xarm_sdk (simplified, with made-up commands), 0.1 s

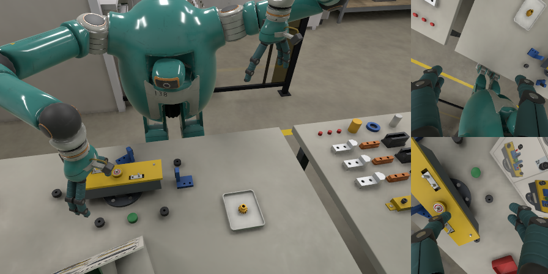R 515 -243 977, 0 0 -100, 90 -43 0, 105, tips 0 -61 146, 12 61 147, -12 61 147. L 301 270 1152, 1 0 -100, 42 -91 1, 126, tips 0 75 145, 12 -74 147, -12 -74 147. Base. Camera 939 -50 1548, -69 15 -70, 20 98 2
right.set_servo_cartesian([515.4, -243.3, 976.8, 179.9, -0.2, 64.5])
right.set_gripper_position(709)
right.move_thumb(0.0, -61.4, 145.6)
right.move_index(11.5, 60.9, 147.2)
right.move_middle(-11.5, 60.8, 147.0)
left.set_servo_cartesian([300.5, 270.0, 1151.8, 179.6, -0.4, 24.8])
left.set_gripper_position(850)
left.move_thumb(0.0, 75.1, 145.4)
left.move_index(11.5, -74.0, 146.6)
left.move_middle(-11.5, -74.0, 146.6)
base.move(0.0, 0.0, 0.0)

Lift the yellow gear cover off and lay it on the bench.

right.set_servo_cartesian([468.0, -217.0, 978.9, 178.3, 0.2, 80.0])
right.set_gripper_position(611)
right.move_thumb(0.0, -56.7, 145.7)
right.move_index(11.5, 50.9, 147.1)
right.move_middle(-11.5, 49.8, 147.0)
left.set_servo_cartesian([299.9, 270.3, 1151.9, 179.6, -0.5, 24.8])
